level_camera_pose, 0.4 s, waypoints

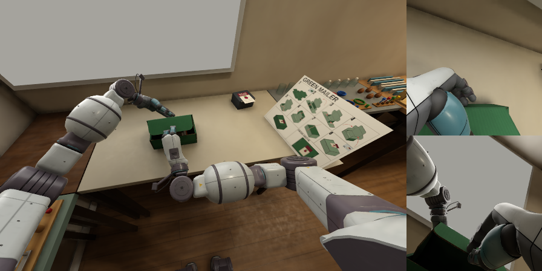R -147 471 400, -19 41 89, -8 -91 40, 0, tips 20 52 153, 30 66 155, 6 62 153. L -183 508 576, 84 46 -29, 15 -71 -69, 80, tips 22 -8 153, 30 -108 155, 6 -110 155. Base. Head -10 50. Camera 618, 0 77 64, 100 0 0
R463618350481541589492409540000t500500500i500500500m500500500 L454627394584546471515429431080t500500500i500500500m500500500 B500500500 E500500

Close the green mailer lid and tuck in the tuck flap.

R461625360482545587491411544000t501502499i500499500m500501501 L454627394584545471515429431079t499501500m499505500
